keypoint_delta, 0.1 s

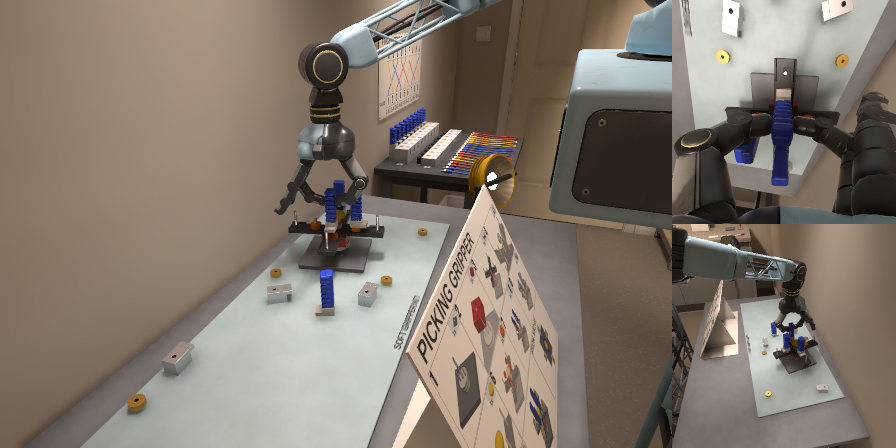R -26 341 823, 1 100 -1, -98 1 20, 18, tips 0 -24 158, 30 102 174, 0 18 160, -30 99 175. Camera 505, -2 43 90, 100 4 0

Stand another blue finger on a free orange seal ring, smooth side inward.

R500506500485500503515500497t500503499i500506495m500495498r500500500
